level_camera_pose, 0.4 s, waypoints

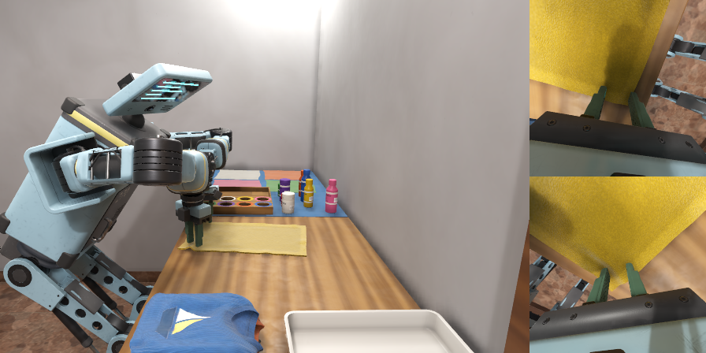R -207 432 1016, 1 100 5, 77 2 -63, 30. L -214 433 1213, 1 100 -9, -100 1 -3, 40. Base. Camera 455, 0 22 98, 100 -2 0
R448608504501600505577502437030 L446608553501600491400501497040 B500500500

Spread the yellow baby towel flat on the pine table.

R449600504500600505568504427030 L448600554
